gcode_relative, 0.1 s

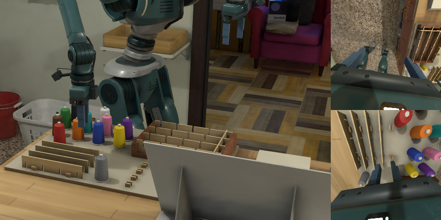R 173 -611 133, 1 0 -100, -39 92 0, 27. L 410 -75 323, 0 0 -100, 0 -100 0, 110. Base. Camera 1154 -1819 772, -47 81 -36, 86 51 3

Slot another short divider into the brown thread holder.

T1 G91 G1 X-9.8 Y-6.8 Z-11.0 A-0.2 B0.2 C-3.2 S27.5
